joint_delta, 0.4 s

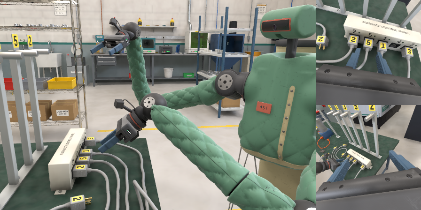R joints 19 65 39 125 -103 90 13, 567 -609 385, 89 12 -43, 14 -99 2, 110. L joints 65 4 -64 102 -149 79 43, 764 -308 98, 62 -48 -61, -61 -79 0, 44. Torso joints 479. Camera 1159 347 433, -68 -69 -25, -72 70 1

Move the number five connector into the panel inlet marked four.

L498497497490494495501500
